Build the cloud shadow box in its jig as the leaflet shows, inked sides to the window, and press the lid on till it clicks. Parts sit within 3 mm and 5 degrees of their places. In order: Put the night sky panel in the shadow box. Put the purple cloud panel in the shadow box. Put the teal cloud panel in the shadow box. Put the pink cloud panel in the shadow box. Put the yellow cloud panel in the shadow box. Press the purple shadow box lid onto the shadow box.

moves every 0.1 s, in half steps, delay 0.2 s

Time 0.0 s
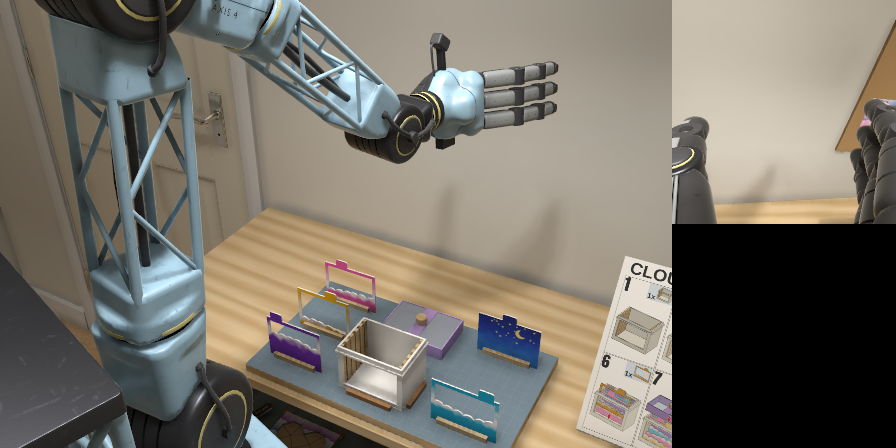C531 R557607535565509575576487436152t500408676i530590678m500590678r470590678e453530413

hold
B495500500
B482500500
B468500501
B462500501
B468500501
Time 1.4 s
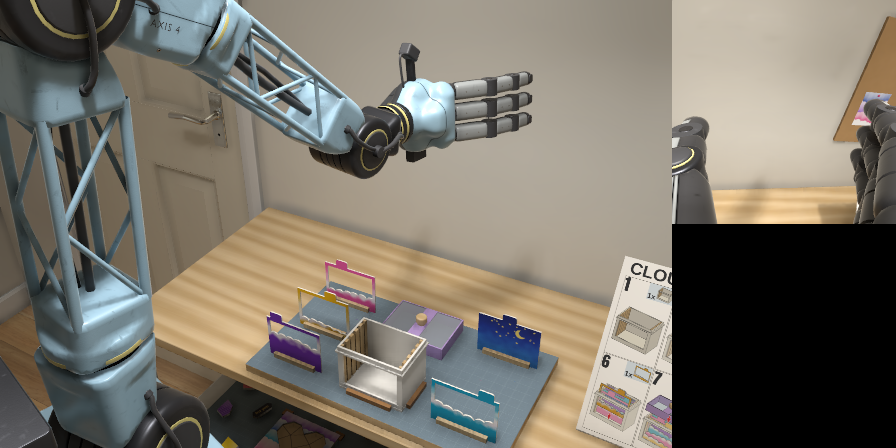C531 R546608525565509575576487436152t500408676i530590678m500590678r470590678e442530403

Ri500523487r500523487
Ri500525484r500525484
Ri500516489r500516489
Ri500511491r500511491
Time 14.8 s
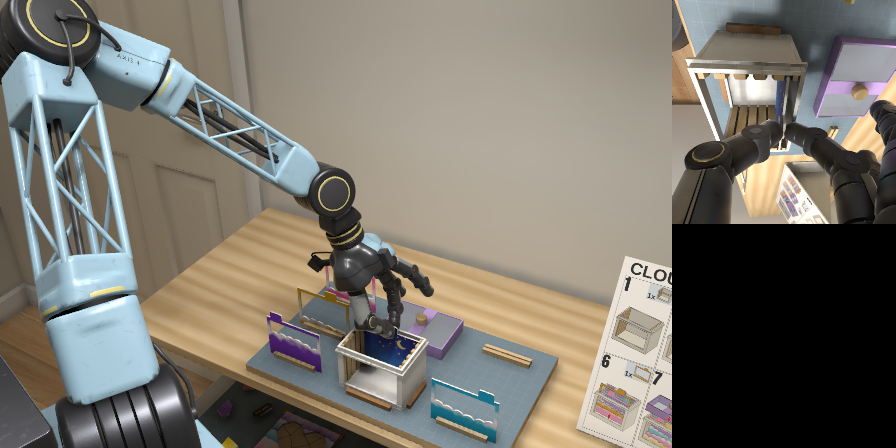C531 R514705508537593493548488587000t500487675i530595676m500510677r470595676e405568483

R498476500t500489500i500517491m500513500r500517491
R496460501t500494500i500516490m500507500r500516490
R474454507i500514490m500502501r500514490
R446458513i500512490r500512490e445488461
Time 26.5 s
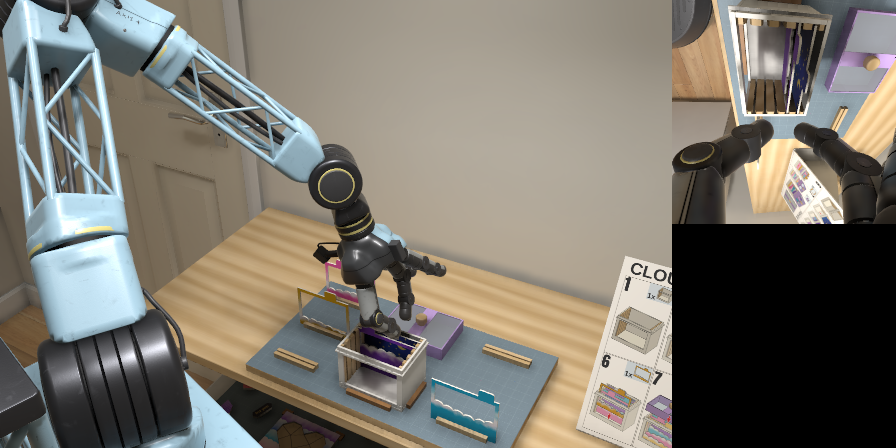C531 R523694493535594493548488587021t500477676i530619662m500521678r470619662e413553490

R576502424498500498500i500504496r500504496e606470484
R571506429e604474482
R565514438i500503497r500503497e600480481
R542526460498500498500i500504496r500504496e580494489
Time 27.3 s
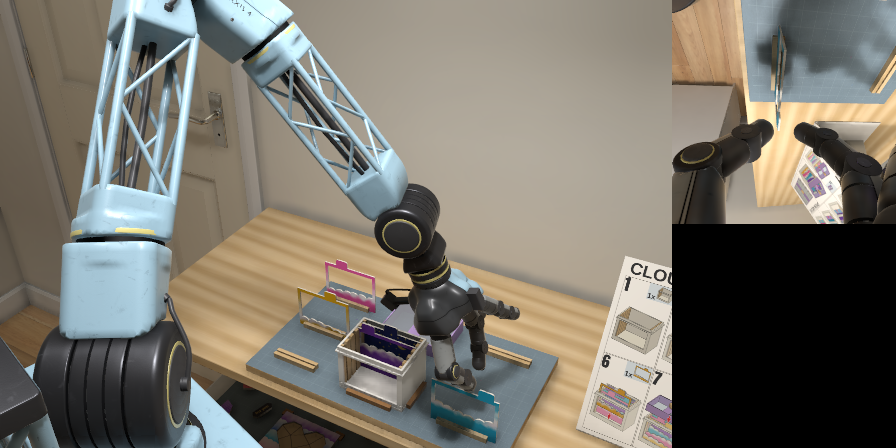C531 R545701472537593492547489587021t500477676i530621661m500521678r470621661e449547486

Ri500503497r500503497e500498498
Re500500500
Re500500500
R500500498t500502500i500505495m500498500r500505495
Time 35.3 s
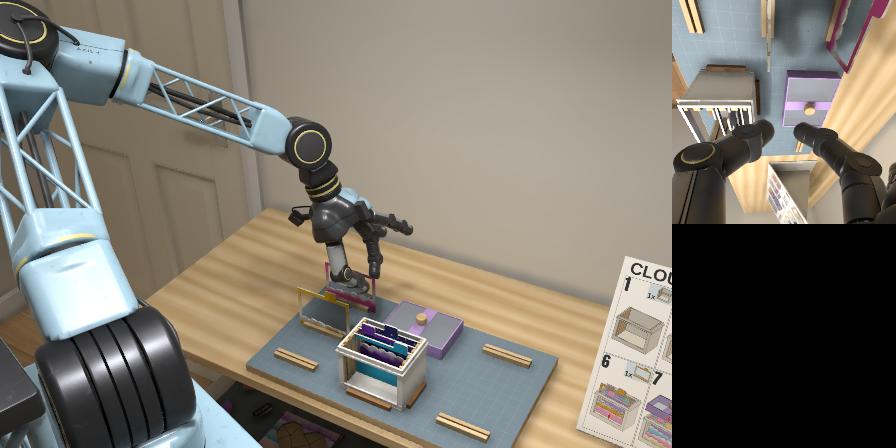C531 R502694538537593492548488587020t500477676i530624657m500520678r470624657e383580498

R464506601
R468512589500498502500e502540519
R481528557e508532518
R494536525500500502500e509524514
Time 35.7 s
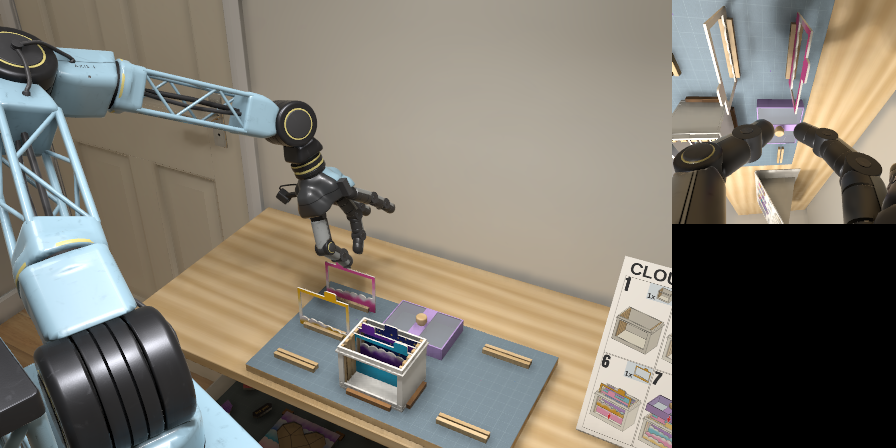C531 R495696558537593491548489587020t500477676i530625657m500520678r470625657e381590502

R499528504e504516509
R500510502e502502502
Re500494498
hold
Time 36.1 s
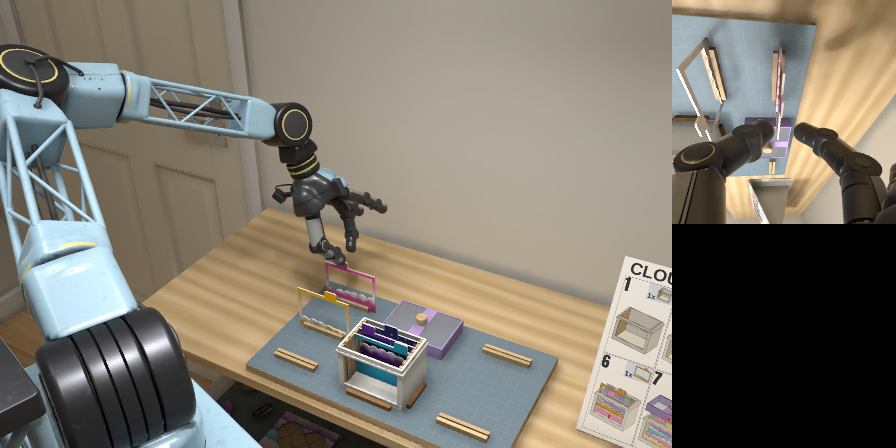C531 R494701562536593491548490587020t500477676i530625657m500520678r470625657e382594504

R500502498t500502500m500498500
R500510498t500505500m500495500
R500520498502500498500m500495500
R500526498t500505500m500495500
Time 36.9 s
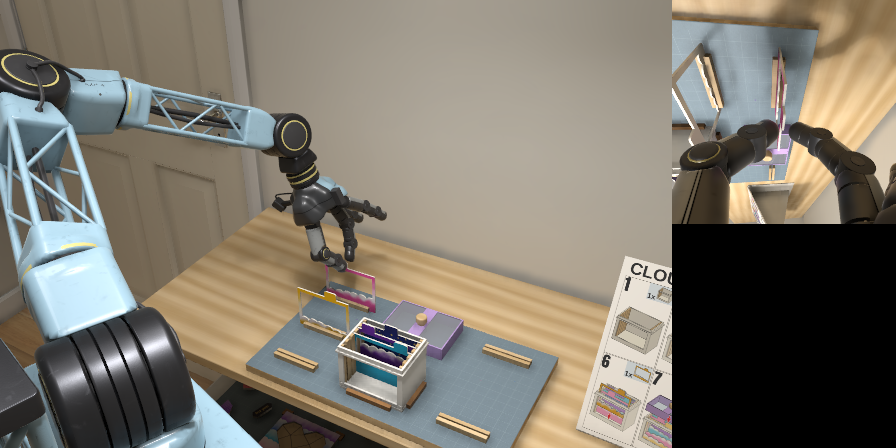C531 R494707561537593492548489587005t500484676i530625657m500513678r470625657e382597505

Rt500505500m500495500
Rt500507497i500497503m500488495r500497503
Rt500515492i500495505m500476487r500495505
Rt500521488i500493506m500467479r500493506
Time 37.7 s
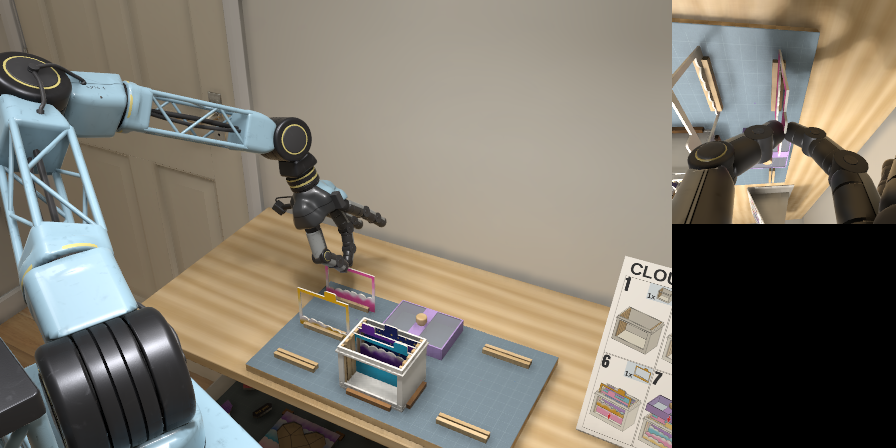C531 R493707561537593492548488587000t500490675i530616664m500508678r470616664e382597505

R500446500i500492505r500492505
R502434498i500492505r500492505
R503416497i500492505r500492505e485480484
R505400489i500492505r500492505e484474480
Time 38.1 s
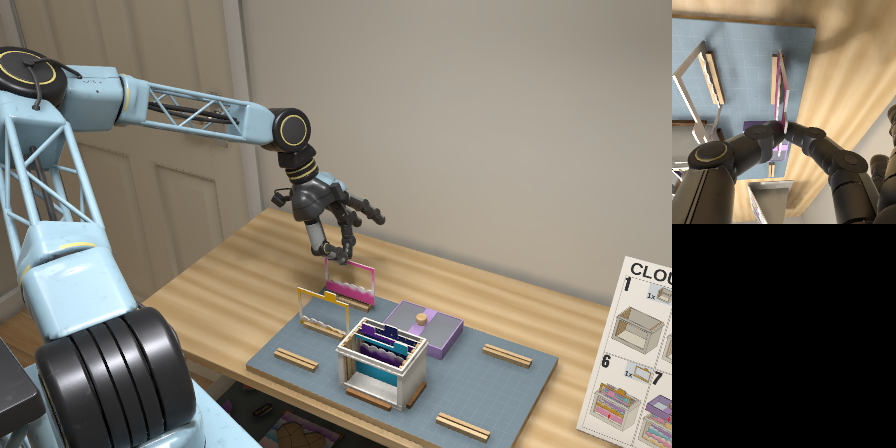C531 R493699561537593492548488587000t500490675i530607670m500508678r470607670e381592503

R505400468500500502500
R512412443
R519438420500500502500
R521464404500500502500
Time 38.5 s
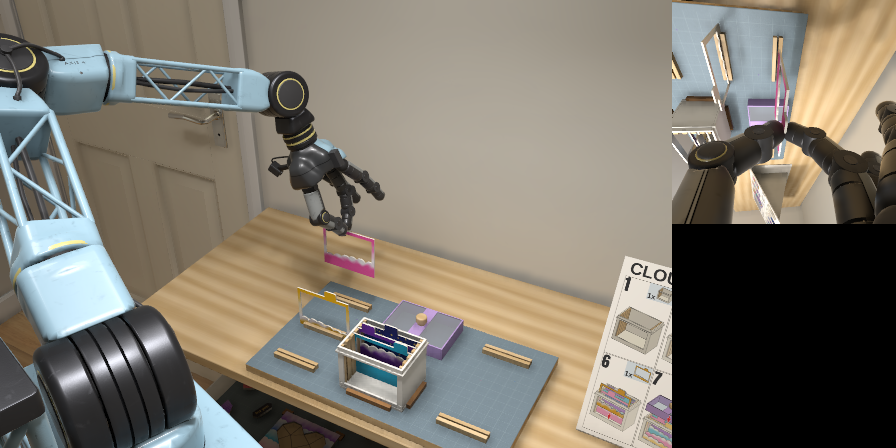C531 R495678555536593493548488587000t500490675i530599675m500508678r470599675e378583497

R523486394500500502500e501444466
R522496390502502502500
R524500391502502502500
R524502391499500504500
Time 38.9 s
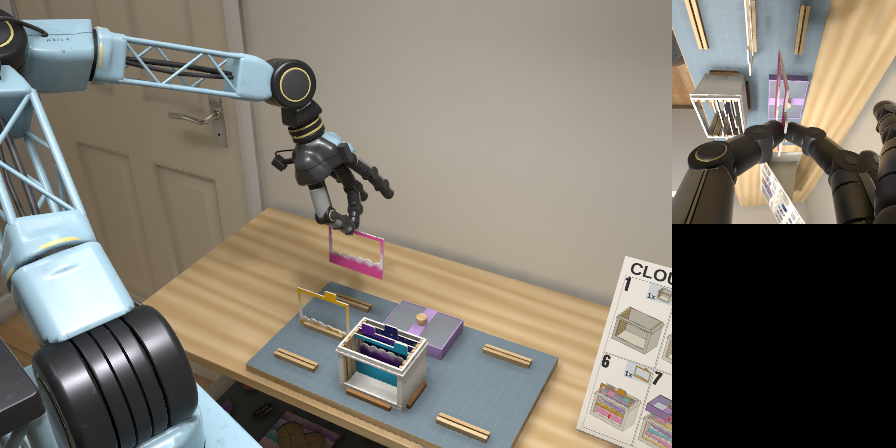C531 R499673534534594494548488587000t500490675i530598675m500508678r470598675e378571489

R524502391499500504500e521448472
R524502391e525446471
R521504396500500502500
R518510410500500502500
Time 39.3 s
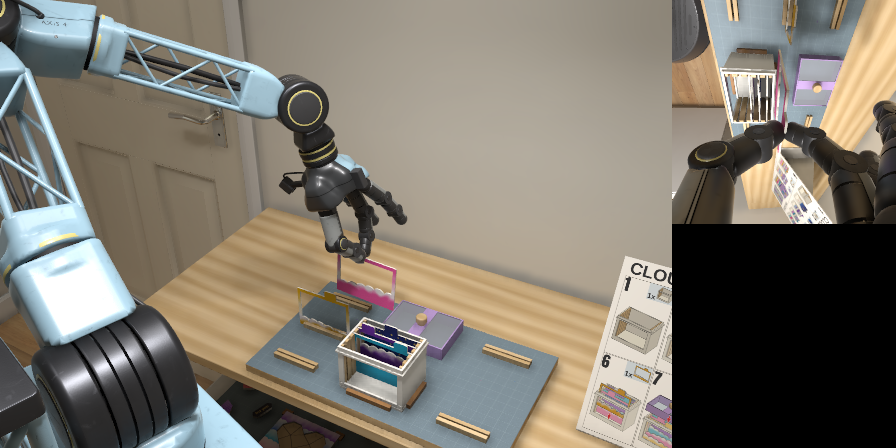C531 R504674512532595495548488587000t500490675i530598675m500508678r470598675e382560483

R513524441
R506534473
R501526494
hold
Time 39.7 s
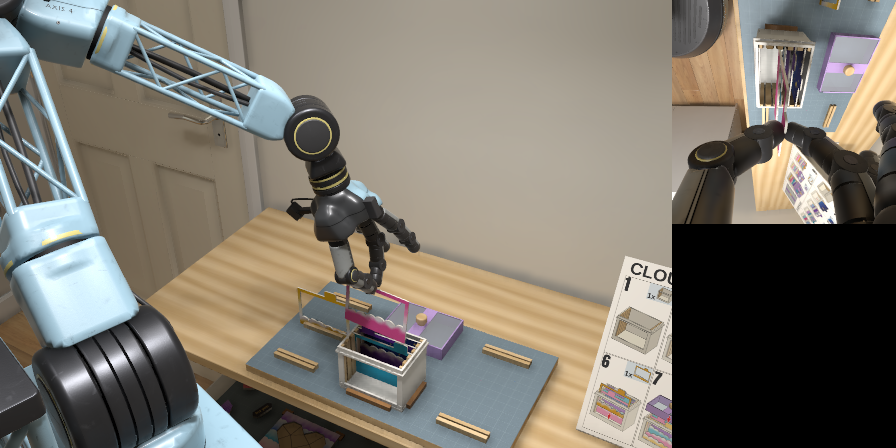C531 R507677499531595496548488587000t500490675i530598675m500508678r470598675e388555481

R500500498
hold
R500502500
R500510500502500498500
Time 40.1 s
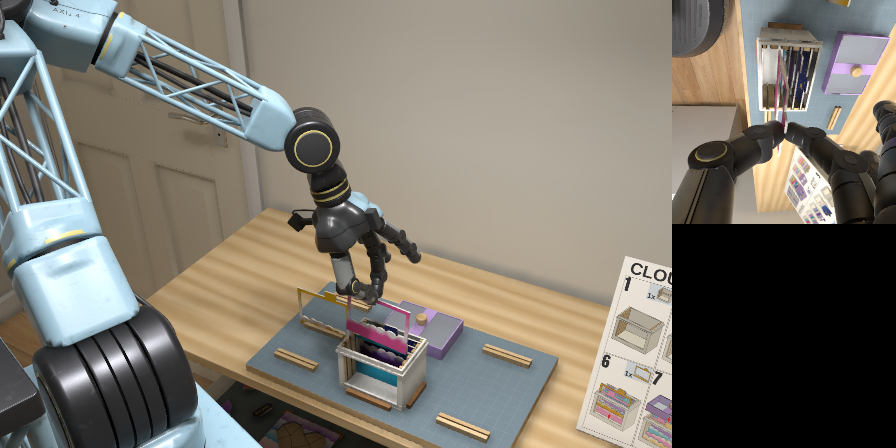C531 R507679499531595495548489587000t500490675i530598675m500508678r470598675e388556482

R502516498505500497500
R502518498e513492499
R500514498
R502510498
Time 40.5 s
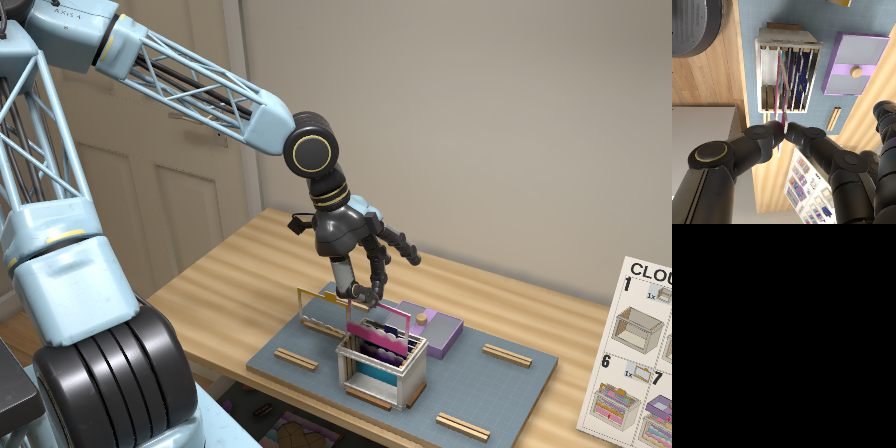C531 R507682499532595497548487587000t500490675i530598675m500508678r470598675e389555482

R504510499
R504512499
R500514498
R496516501498500498500
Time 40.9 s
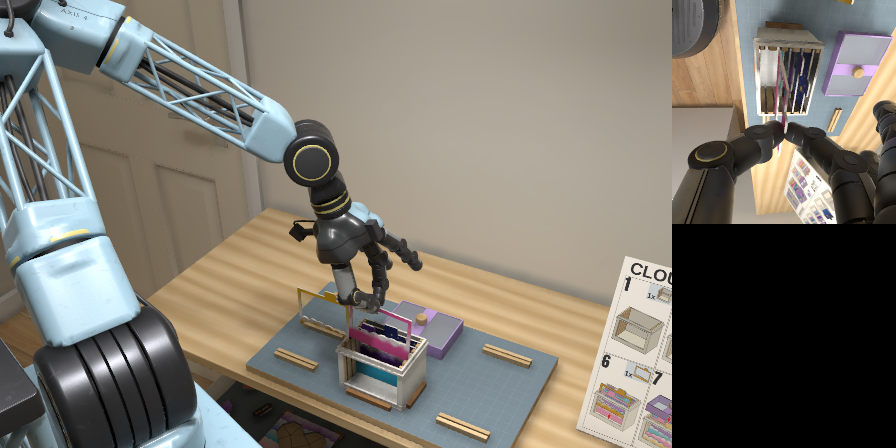C531 R508684498532595497548486587000t500490675i530598675m500508678r470598675e391555483

R493522503497500493500
R490534506495500493500
R493544505495500493500
R495548503e499530524
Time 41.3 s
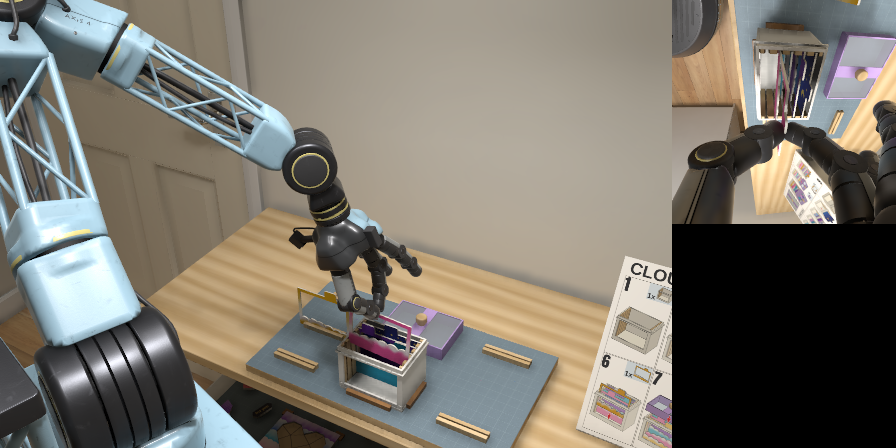C531 R507688499535594496548486587000t500490675i530598675m500508678r470598675e388560486

R498550502499500496500e512520521
R498546500e520512519
R500540500e518510518
R500530500
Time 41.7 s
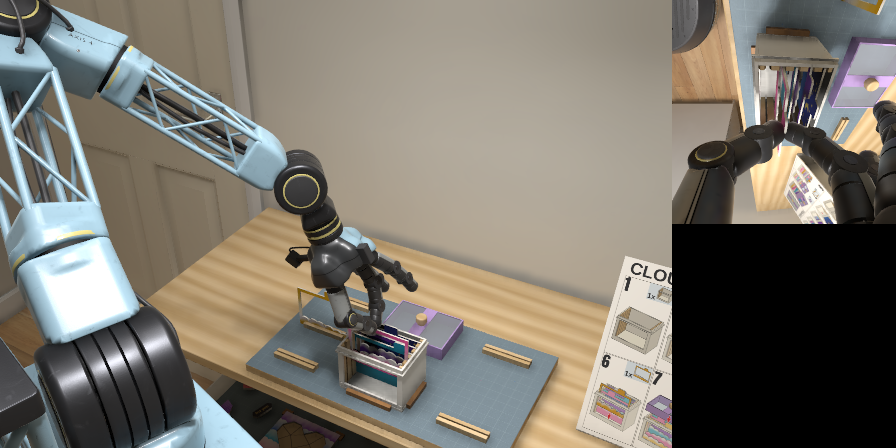C531 R506699499538592493548487587000t500490675i530598675m500508678r470598675e389566491

R500522500
hold
hold
hold
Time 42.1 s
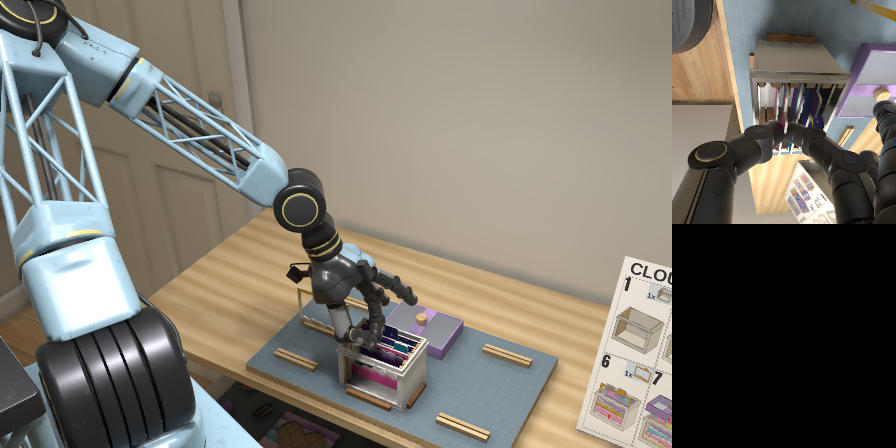C531 R506704500538592493547487587000t500490675i530598675m500508678r470598675e391567494

hold
R500502500t500511496m500482492
R500504498t500501500m500499500
Rt500499500m500501500
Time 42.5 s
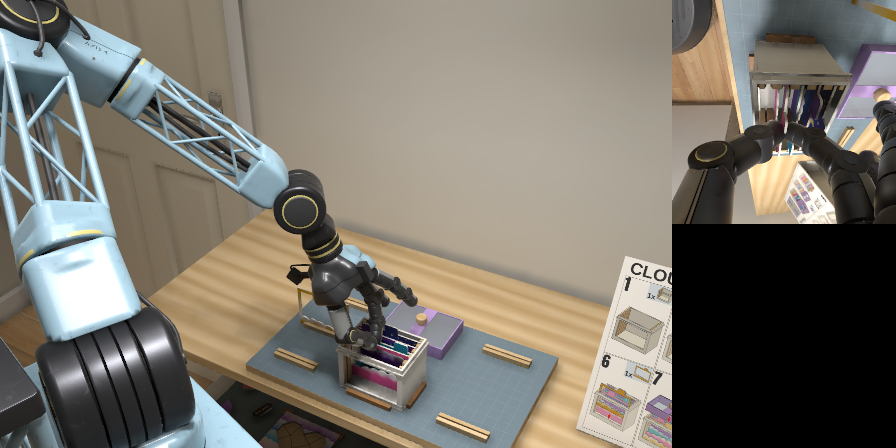C531 R506705500538592494547486587000t500489675i530598675m500509678r470598675e392567494

R500502500
Rt500499499m500500499
R500498500t500499499m500500499
R500492500t500495499i500502499m500504499r500502499
R500484500t500490500i500514492m500509500r500514492
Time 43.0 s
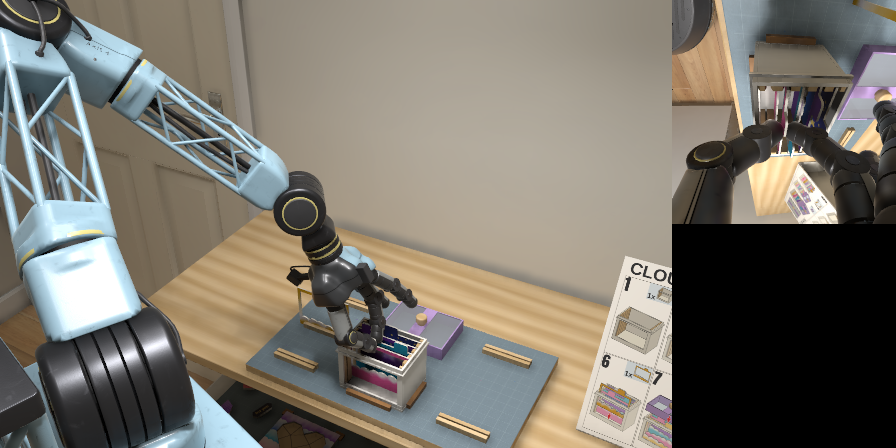C531 R506705500538592494547486587001t500487675i530598675m500511678r470598675e392567494

R498468502t500489500i500519487m500510500r500519487
R496456509t500493501i500518488m500507501r500518488
R482456535500500502500i500513490m500503500r500513490
R468464563i500509493r500509493
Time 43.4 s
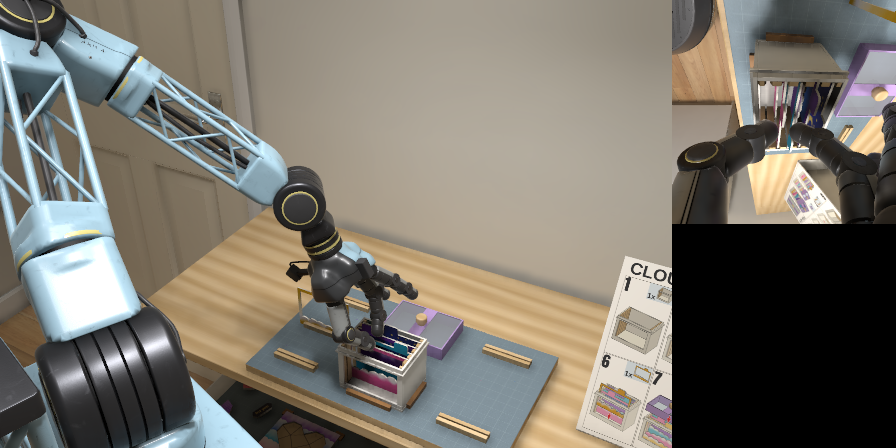C531 R506700500538592494547486587017t500479675i530612667m500519678r470612667e388566491

R457480585i500505495r500505495e440542493
R451494594e447546499
R450502596500500502500i500503497r500503497
R451504594r500505496
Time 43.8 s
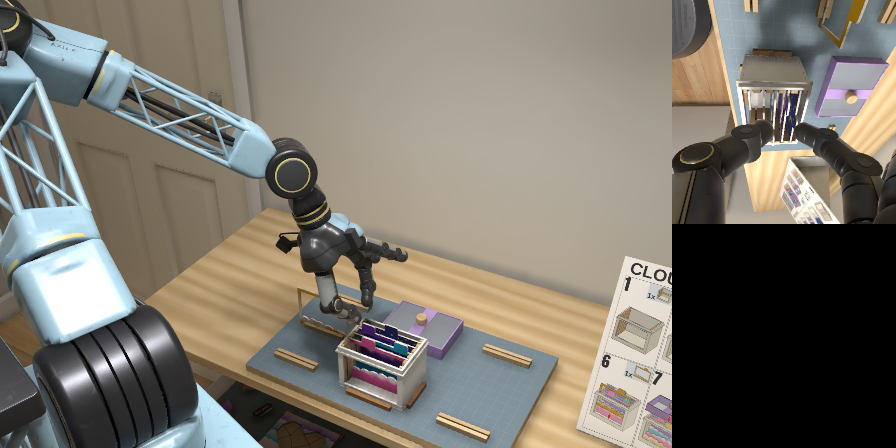C531 R499694513537593494547487587020t500477676i530622660m500521678r470622660e376573489

R454510590500500502500r500505496
R458516579499500504500r500504496e485538511
R472528551i500505496r500501499e503526515
R491536521501500504500r500501499
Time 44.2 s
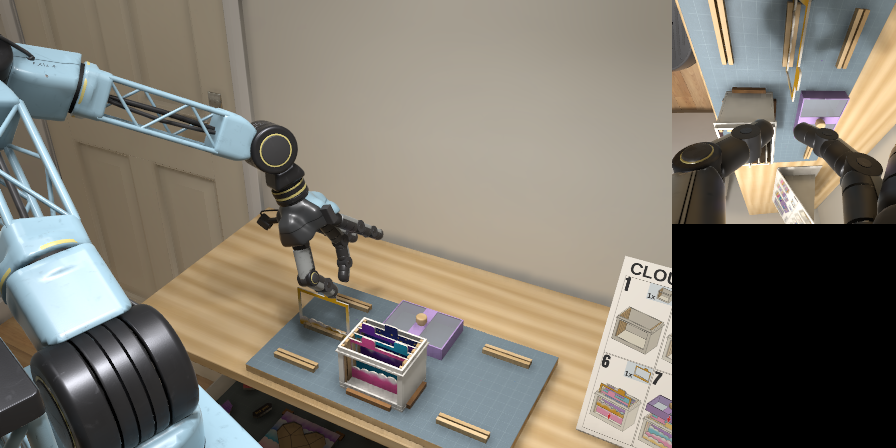C531 R487696534536593492548489587020t500477676i530622660m500521678r470624658e370583491

R500528502i500503497r500503497
Rr500503497
hold
Ri500499501
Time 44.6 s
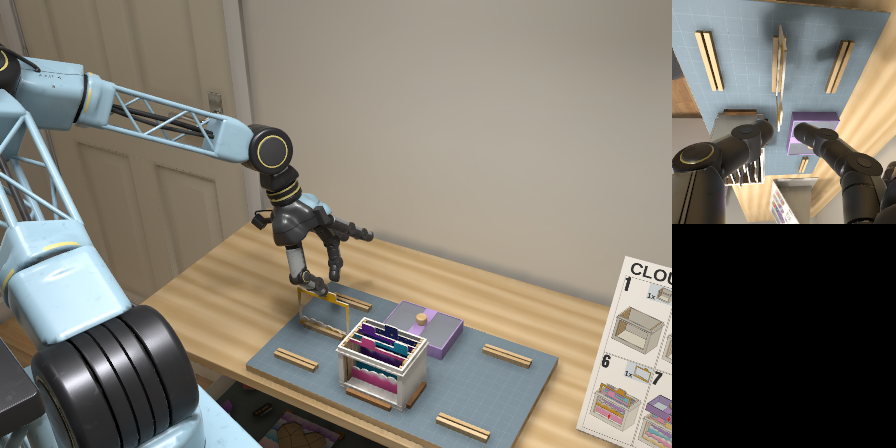C531 R486701537535594492548490587020t500477676i530625656m500521678r470623659e371586493

R500502500t500502500m500499500r500502498
R498512500t500505500m500496500
R498520498502500498500
R498524500t500505500m500496500
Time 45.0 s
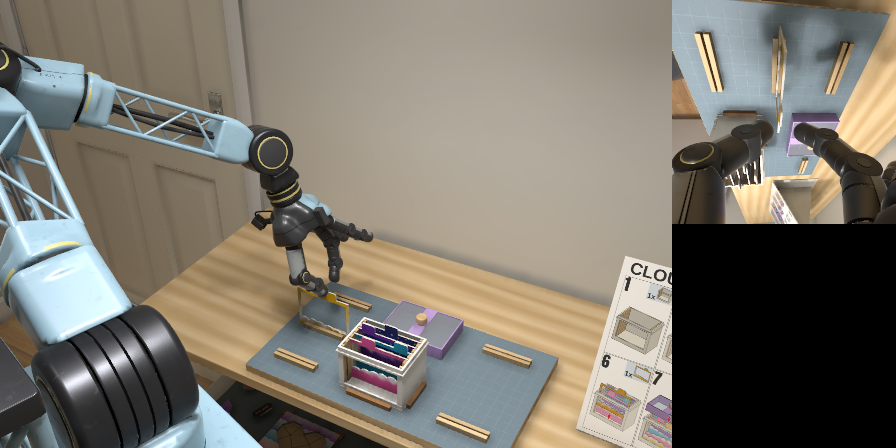C531 R486702537534594493548489587018t500478676i530625657m500520678r470622659e371586493

R498522500t500505500m500496500
R500516498t500505500m500496500
R500510498t500505500m500496500
Rt500505500m500495500
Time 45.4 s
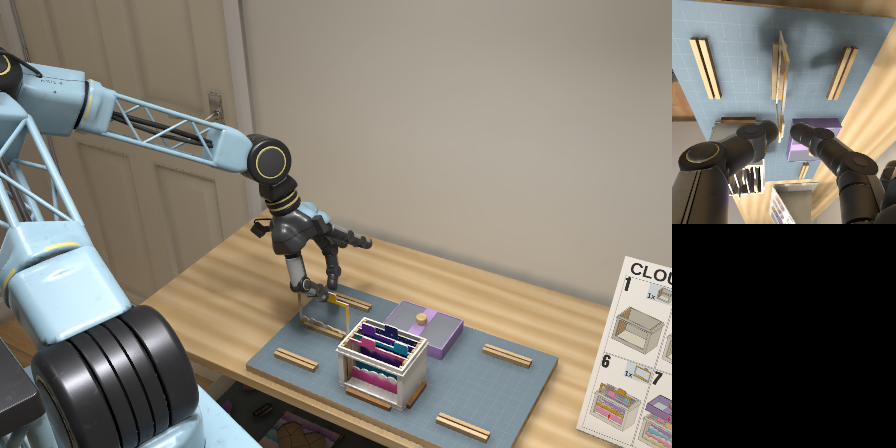C531 R485706537535593493548488587009t500483676i530624657m500516678r470622660e371588494

Rt500505500m500495500
Rt500505500m500495500
Rt500501500m500499500
Rt500508496i500497503m500487494r500501499
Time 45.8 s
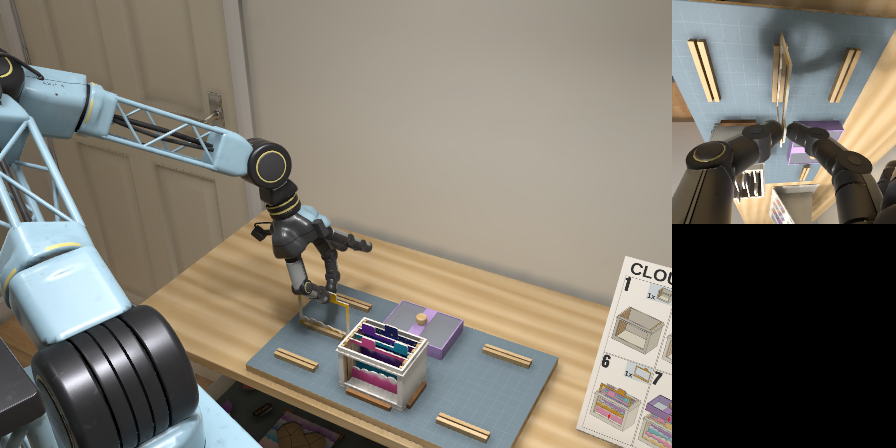C531 R485707537535593493548488587000t500488676i530624657m500511678r470622660e371588494

Rt500515492i500493506m500475486r500497502
R502498500t500521488i500493506m500467480r500494505
R502484500t500520489i500492506m500468481r500492506
R500468500i500492506r500494504
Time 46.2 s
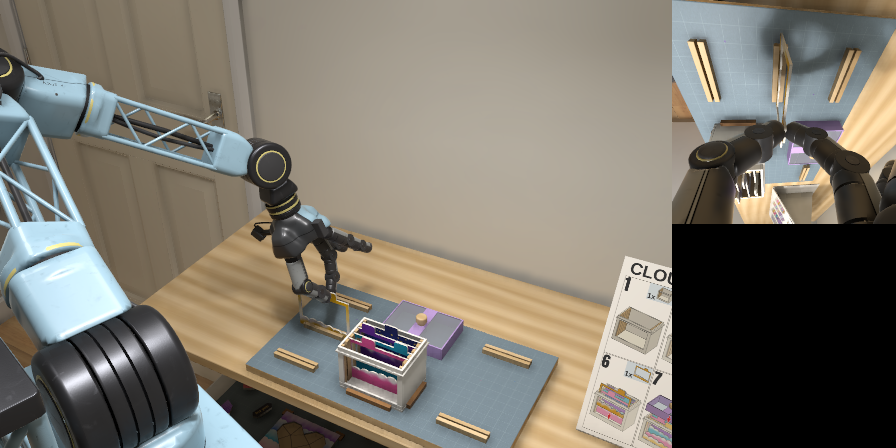C531 R485707537535593493548488587000t500490675i530619662m500509677r470616664e371588494

R498450498i500492506m500468482r500496503
R500436498i500492505r500499501e497462477
R503416497i500492505r500501499
R506402491i500493504
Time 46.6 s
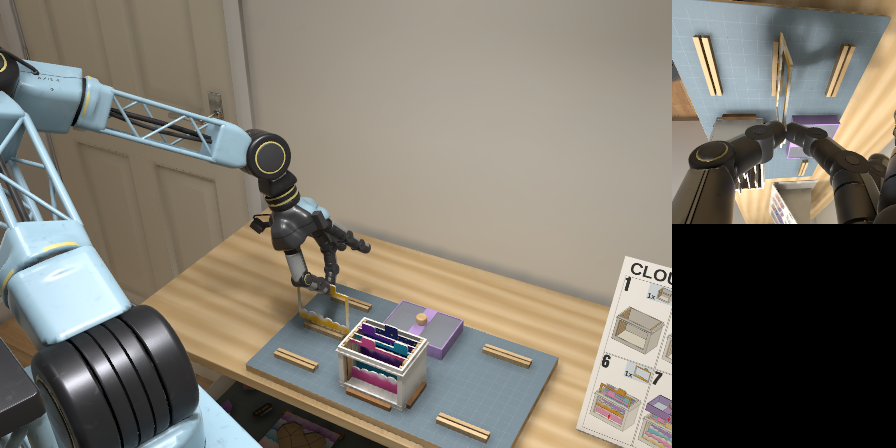C531 R485699537535593494548488587000t500491675i530612668m500509677r470607671e370583491

R516402475500500502500i500492504
R526412455r500497502
R540436431502500502500i500494503r500495503e523438470
R547462416502500502500i500494503e534436475
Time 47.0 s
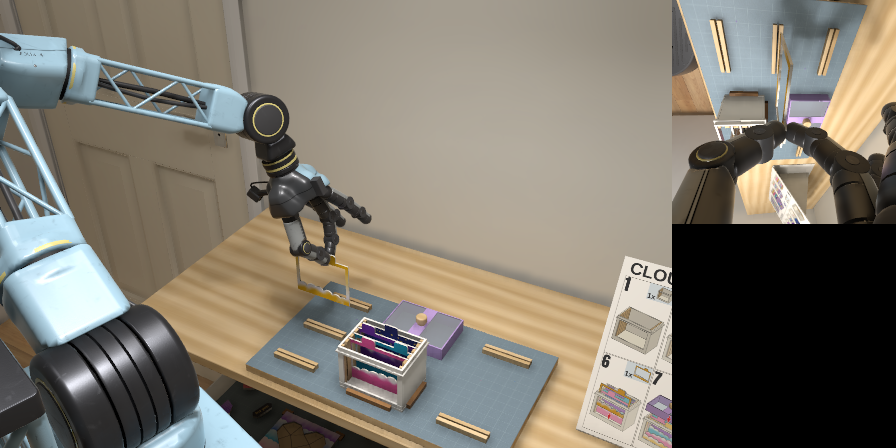C531 R488678532534594494548488587000t500491675i530601673m500509677r470608670e370572484

R553486407501500504500e545442483
R553498405e550448488
R552502405499500504500r500498501
R552504405501500504500
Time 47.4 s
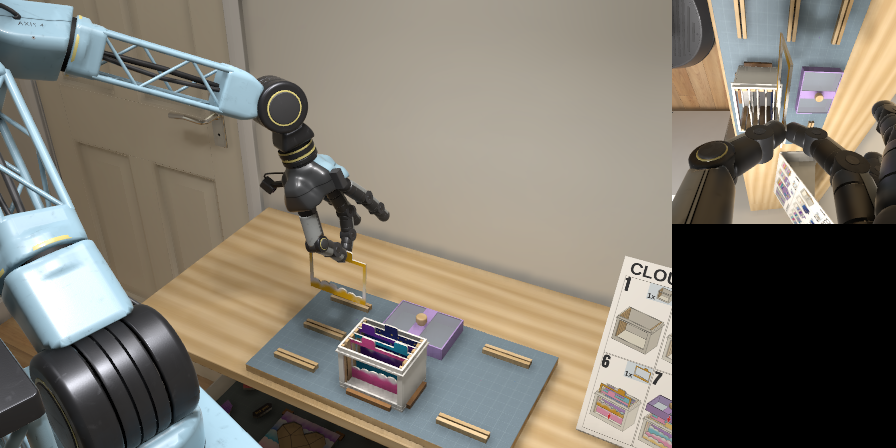C531 R499674514532595496548488587000t500491675i530596676m500509677r470603673e379559479

R550508411
R544512420500502502500e561460495
R526524448500502502500r500498501e549476502
R513534476
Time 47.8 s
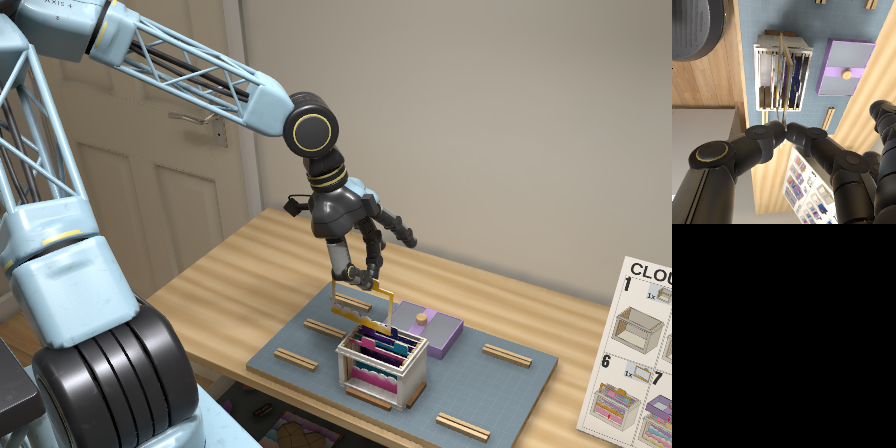C531 R508675497529596497548488587000t500491675i530595676m500509677r470602674e392549478

R503526497
hold
hold
hold
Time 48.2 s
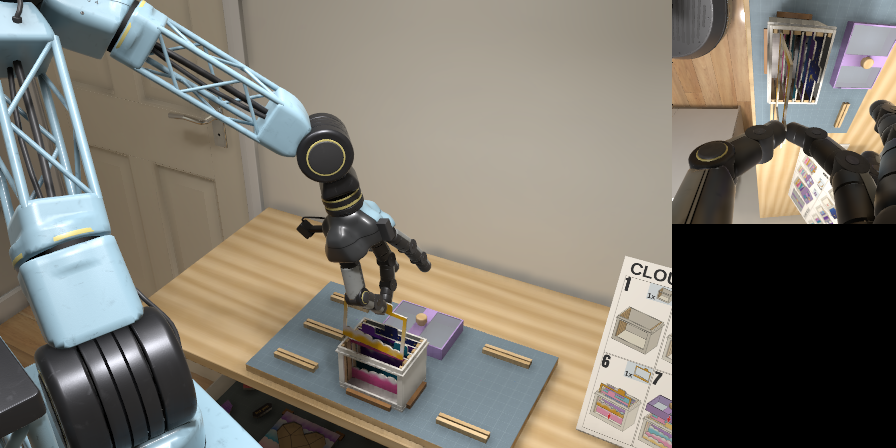C531 R510680493528596496549489587000t500491675i530595676m500509677r470600674e396549480

R498508498502498498500
R499514496504498499500
R499516496504500499500
R502512500
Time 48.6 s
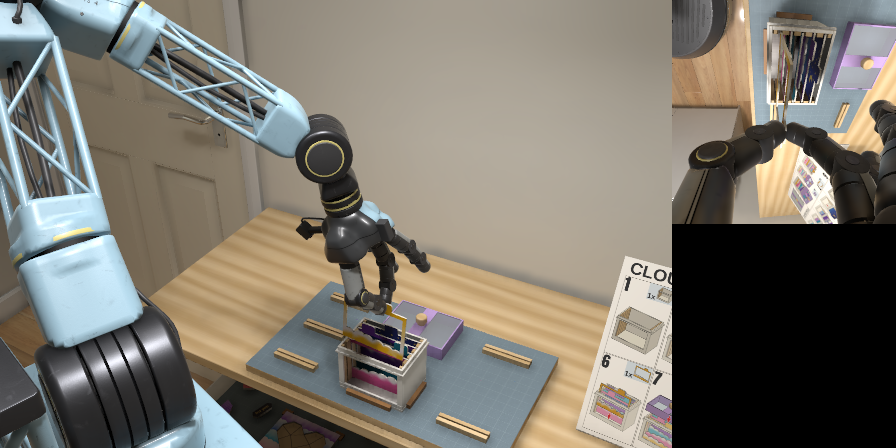C531 R510681492529596497548488587000t500491675i530595676m500509677r470600674e397548479

R502510498
R505510497
R505512497
R500514498
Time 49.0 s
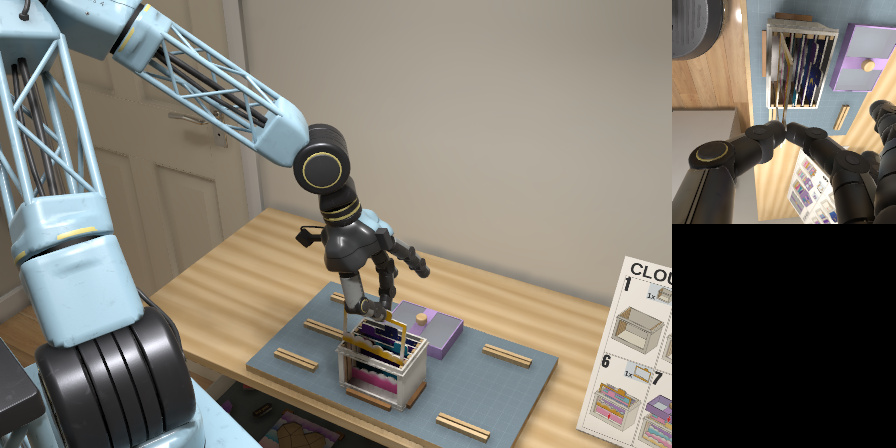C531 R510684492529596499548486586000t500491675i530595676m500509677r470600674e399547480

R496518501498500498500
R493522503497500495500
R490532506495500493500
R493540505495500493500e489526522
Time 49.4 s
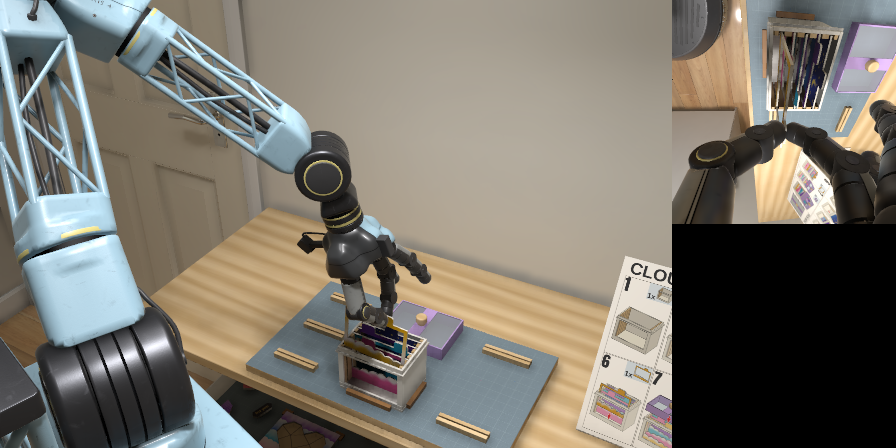C531 R510687492530595498548486587000t500491675i530595676m500509677r470600674e399550482

R495548503497500493500
R498548502
R498544500
R500536500
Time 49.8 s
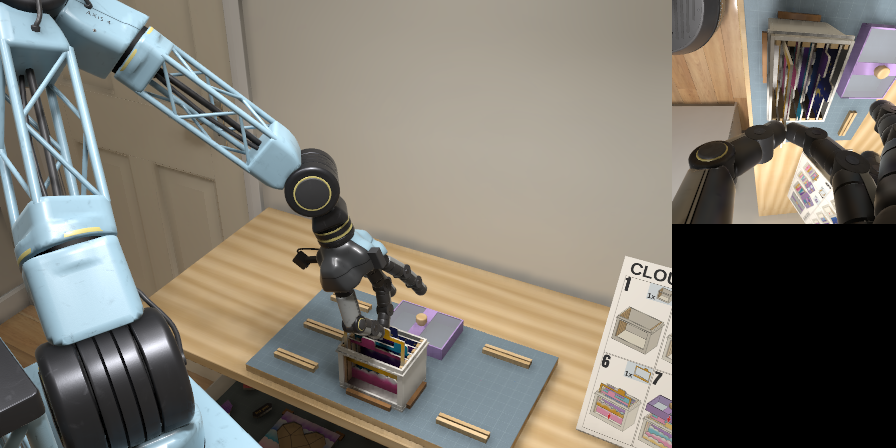C531 R509696493535594495548487587000t500491675i530595676m500509677r470600674e399556488

R500528500
R500520500
R498510500
hold
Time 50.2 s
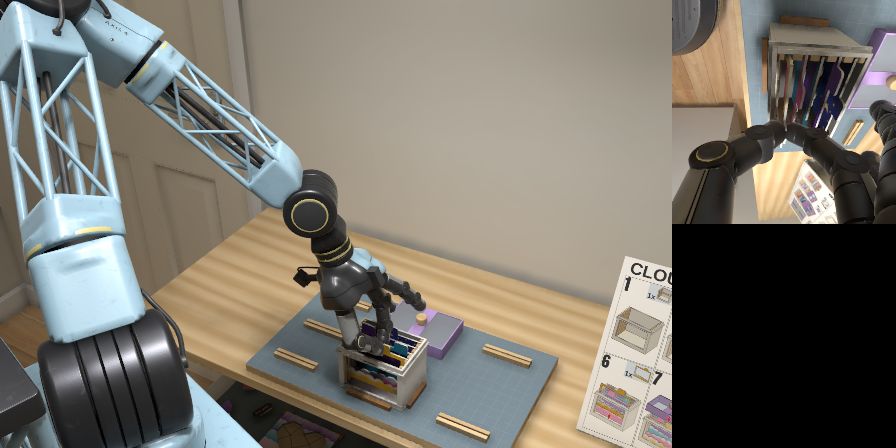C531 R509703493535594495548486587000t500491675i530595676m500509677r470600674e403557491

hold
hold
R502502500t500515493m500475487r500499500
Rt500505498m500491497
